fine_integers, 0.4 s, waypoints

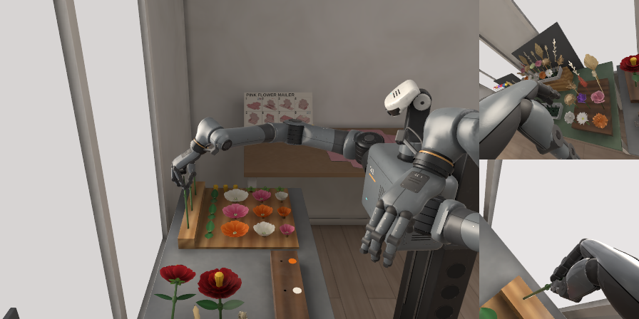R 749 -190 229, 0 0 -100, 98 22 0, 0, tips 16 37 123, 24 49 124, 6 53 124, -13 41 61. L 300 478 472, 0 0 -100, -82 -58 -1, 96, tips 17 13 122, 29 -106 123, 6 -107 125, -18 -107 121. Base. Camera 594 1067 910, -3 -91 -42, -100 4 -1
74910,-19001,22917,-19632,-24526,23,0,1632,3721,12348,2363,4889,12442,560,5253,12414,-1330,4113,6124,29983,47818,47186,-27830,14449,-33,9600,1686,1264,12196,2906,-10597,12349,560,-10689,12459,-1799,-10703,12099,0,0,0

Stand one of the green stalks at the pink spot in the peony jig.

74905,-18947,26113,-19611,-24520,63,55,1758,4039,12273,2392,4719,12406,560,5149,12370,-1316,4113,6185,29946,47825,47174,-27836,14442,-43,9600,1684,1264,12196,2906,-10597,12349,560,-10689,12459,-1799,-10703,12099,3,0,2
